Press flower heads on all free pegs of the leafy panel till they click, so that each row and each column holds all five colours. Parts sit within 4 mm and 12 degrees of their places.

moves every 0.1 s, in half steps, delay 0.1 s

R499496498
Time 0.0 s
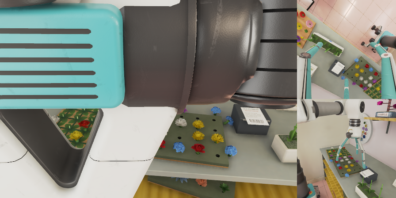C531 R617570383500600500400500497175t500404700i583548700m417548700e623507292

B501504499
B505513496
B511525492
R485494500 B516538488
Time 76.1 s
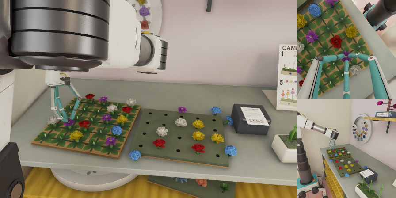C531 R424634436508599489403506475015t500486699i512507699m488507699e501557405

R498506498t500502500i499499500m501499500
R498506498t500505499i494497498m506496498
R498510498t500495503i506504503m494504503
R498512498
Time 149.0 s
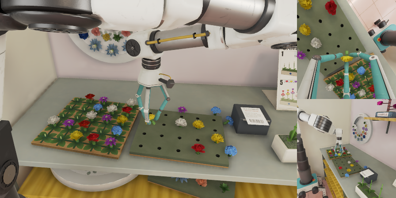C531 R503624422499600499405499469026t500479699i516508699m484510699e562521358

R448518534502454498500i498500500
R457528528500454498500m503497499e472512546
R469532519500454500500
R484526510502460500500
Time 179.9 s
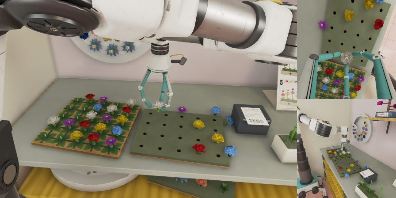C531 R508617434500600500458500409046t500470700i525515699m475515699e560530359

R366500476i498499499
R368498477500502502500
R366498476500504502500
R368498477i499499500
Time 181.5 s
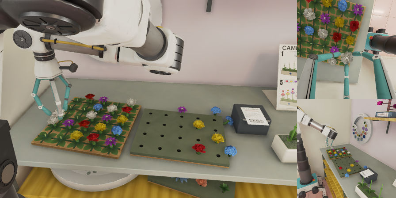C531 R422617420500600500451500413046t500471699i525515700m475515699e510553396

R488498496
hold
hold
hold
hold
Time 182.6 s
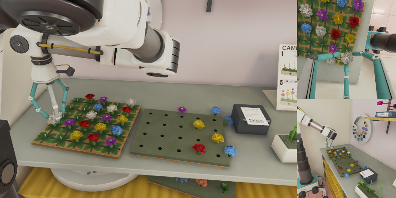C531 R420621420500600500451500413046t500471699i525515700m475515699e508555395

R500574498
R498562498
R498544498500500500500
R498528500
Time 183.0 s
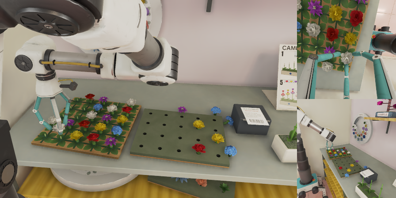C531 R421634420500600500451500413046t500471699i525515700m475515699e508559392

hold
hold
hold
Ri498499499
hold
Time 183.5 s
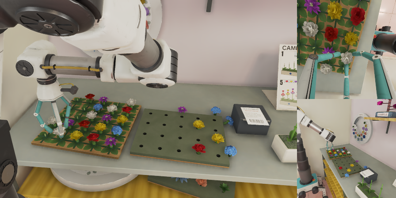C531 R420636420500600500451500413046t500471699i525515700m475515699e507560391

hold
hold
R498504498i499500500m501500500
R498508498t500499500i500500501m499500500
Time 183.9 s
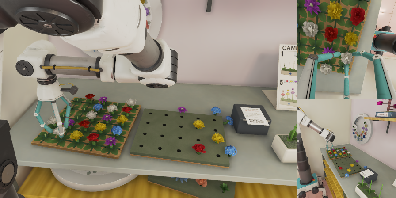C531 R420636420500600500451500413045t500471699i525514699m475515699e507560391

Ri501501500
Rt500498500i502501500m498501500
Rt500498500
Ri502501500
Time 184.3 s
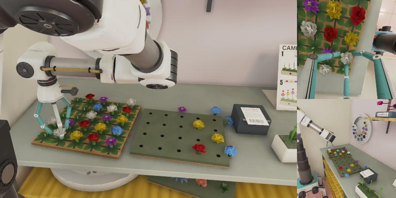C531 R420638420500600500451500413049t500469699i526515699m473515699e507561391

Ri502501500m499501500
Rt500499500
R498486500m499501500
R498472500t500502500i498498500m502499500
R498464498t500508500i493496500m507496500
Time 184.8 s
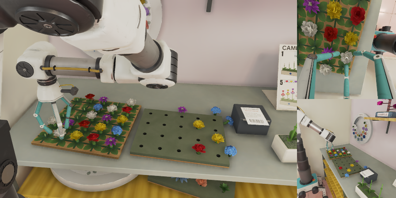C531 R420636420500600500451500413052t500467699i528517699m472516699e507561391

R499466496t500511500i490494500m509495500
R499476496t500511500i490494500m509495500
R498486498t500511500i490494500m509495500
Rt500501500i499500500m501500500
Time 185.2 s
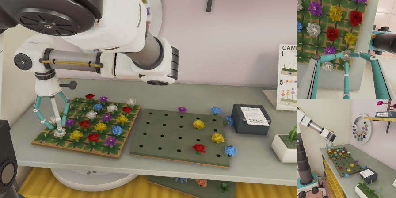C531 R420631419500600500451500413028t500480699i517510699m482511699e508559392

R498500500t500508498i489494496m511494497
R498504500t500501500i498499500m501499500
R498508498t500502501i498499501m502499501
R498512498t500498501
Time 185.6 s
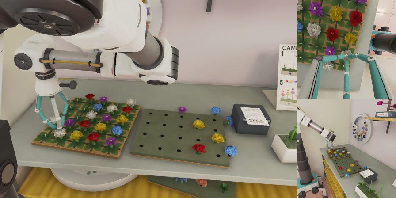C531 R420632420500600500451500413014t500486698i510506698m489507698e508559393

R498516498t500512496i485491494m516491494
R498516500t500501500i499499500m501499500
R498514500t500503499i494496498m504497498
R496514497t500502500i496498500m500500501
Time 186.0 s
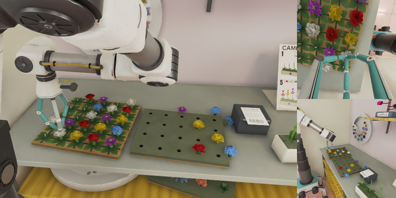C531 R421633420500600500451500413005t500489698i507504697m494504697e508559392

Rm502498499
hold
hold
R498498498t500500499i498499500m499500500
R504482501t500491501i507504502m490506502
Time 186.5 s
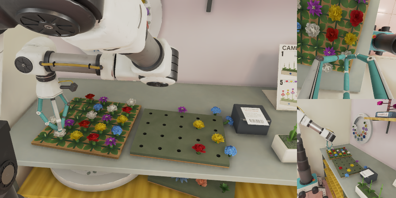C531 R421633419500600500451500413004t500489698i507504697m494503696e507559392

R527466510t500481502i518510502m481512503
R555454521t500480502i521512502m480512503
R588462532500498500500
R607476539m494503500
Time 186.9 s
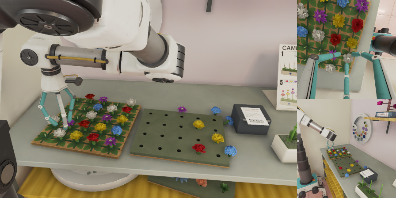C531 R427628422500600500451500413047t500469700i525514699m475515700e512557392

R620488546500496500500
R622494546
R622498546
R622498546500498500500
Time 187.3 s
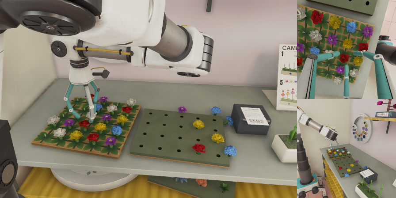C531 R448626430499600500452500412053t500467700i528516699m472516699e527550387

R622498548
R624498550500496498500
R622498548
R622498548
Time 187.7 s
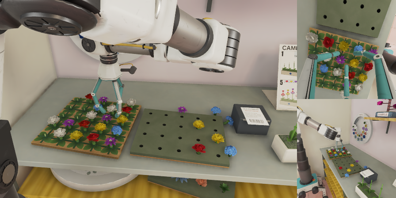C531 R471626439500600500454499411053t500467700i528516699m472516699e539544381

R622498546500498500500
R622498546
R624496546500496500500e532468479
R622496548
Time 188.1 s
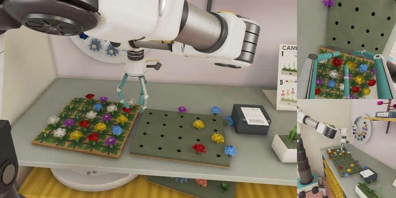C531 R493627448499600499455499411053t500467700i528516699m472516699e546539376

R622496548
R622498548500498498500
R622498548
R620500546502496498500
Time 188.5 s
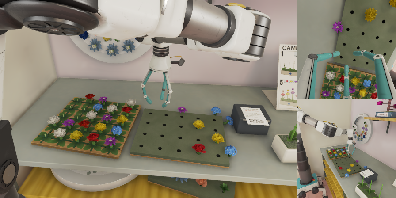C531 R516626457499600499457499410053t500467700i528516699m472516699e549534374

R613510542
R600518536
R571530526500498498500
R544534517500496498500
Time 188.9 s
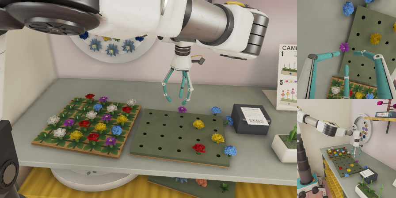C531 R536629465499600499458499409053t500467700i528516699m472516699e549534375

R519528507
R506518501
hold
hold
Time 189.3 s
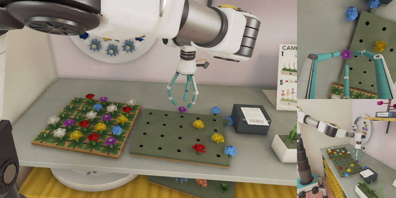C531 R540634466500600499460499408053t500467700i528516699m472516699e546536378

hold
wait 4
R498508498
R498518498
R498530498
